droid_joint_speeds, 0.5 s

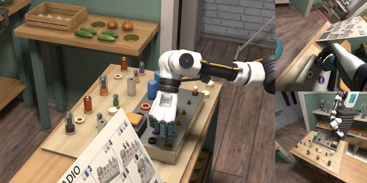R joints 22 22 85 53 -90 -59, 496 -284 96, -1 -1 -100, 47 88 -1, 5, tips 14 35 124, 24 57 126, 6 54 125, -9 40 59, -21 40 53. Torso joints 458. Base. Camera 799 662 882, -18 -83 -53, -98 22 0

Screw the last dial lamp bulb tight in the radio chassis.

[-0.34, -0.46, 0.41, -1.57, 0.43, 1.94, 1.00, 0.000, 0.003, -0.002, -0.001, -0.002, -0.002, 0.000, -0.002, -0.002, -0.001, 0.002, -0.002, -0.001, 0.002, -0.003, 0.000, 0.000, 0.000, 0.000]
